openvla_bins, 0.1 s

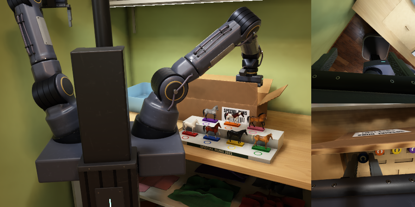R 424 -12 1431, 2 97 26, -86 -12 50, 23. L -443 -353 1395, 4 95 30, 100 -5 3, 110. Base. Camera 565, -4 -95 -30

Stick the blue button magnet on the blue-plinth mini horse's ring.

126 109 121 128 128 128 46 128 128 128 128 128 128 255 128 128 128
